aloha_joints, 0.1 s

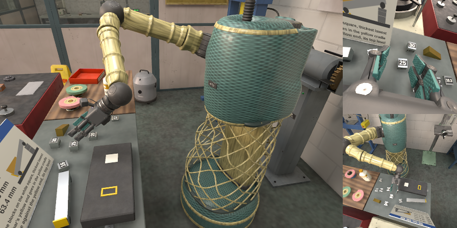R joints 112 22 58 110 53 81 119, 818 -48 113, 70 -31 -64, -40 -92 0, 55. Torso joints 586. Camera 835 694 598, -43 -73 -53, -87 50 2
[1.950, 0.389, 1.016, 1.913, 0.933, 1.414, 2.071, 0.49, 0.586]

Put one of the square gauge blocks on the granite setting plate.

[1.945, 0.466, 0.977, 1.939, 0.840, 1.286, 1.988, 0.51, 0.586]
